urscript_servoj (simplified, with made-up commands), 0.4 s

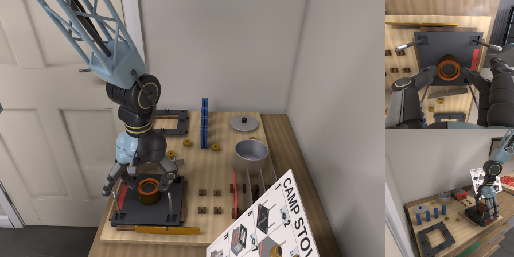R joints 21 40 31 127 -47 25 -122, 557 55 82, -1 3 -100, -99 17 2, 50, tips 0 -40 176, 30 99 175, 0 34 177, -30 99 175. Torso joints 588. Base. Camera 646 -483 634, 5 81 -58, 100 -7 -2
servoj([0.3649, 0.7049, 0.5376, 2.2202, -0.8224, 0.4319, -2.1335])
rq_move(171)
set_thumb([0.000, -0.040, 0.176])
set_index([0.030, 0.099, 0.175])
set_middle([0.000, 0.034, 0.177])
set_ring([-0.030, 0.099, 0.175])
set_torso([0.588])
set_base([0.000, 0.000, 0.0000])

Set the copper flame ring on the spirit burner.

servoj([0.3629, 0.7060, 0.5352, 2.2204, -0.8243, 0.4302, -2.1316])
rq_move(165)
set_thumb([0.000, -0.042, 0.176])
set_middle([0.000, 0.035, 0.178])
set_base([0.000, 0.000, -0.0001])
